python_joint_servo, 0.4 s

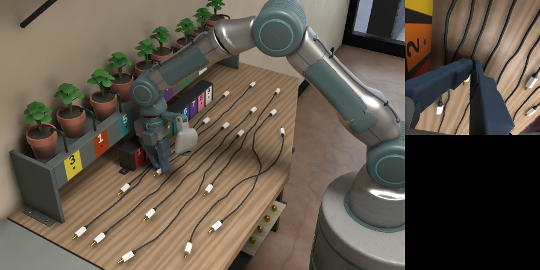R joints -13 41 88 3 59 -77, 595 136 15, -15 1 -99, -99 4 15, 3. Torso joints 60. Base. Camera -8 1009 886, 39 -71 -58, -87 -49 1
arm.servo_j([-0.219, 0.715, 1.533, 0.047, 1.033, -1.339])
arm.gripper.move(0.003)
torso.move(0.060)
base.move(0.000, 0.000, 0.000)

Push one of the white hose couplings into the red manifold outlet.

arm.servo_j([-0.218, 0.711, 1.541, 0.050, 1.022, -1.342])
arm.gripper.move(0.017)
